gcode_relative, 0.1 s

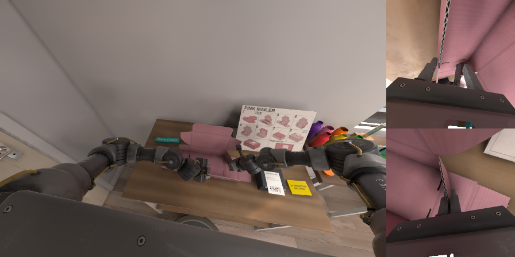R 513 -152 19, 40 28 -87, 56 -83 -1, 3. L 419 -21 77, 40 -45 -80, 90 1 44, 61. Base. Camera 121 15 769, 64 11 -76, 17 -99 0

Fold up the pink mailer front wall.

T1 G91 G1 X0.0 Y0.0 Z0.0 A0.0 B0.0 C0.0 S0.4
T2 G91 G1 X11.0 Y-8.3 Z-3.9 A0.0 B4.3 C0.1 S60.0
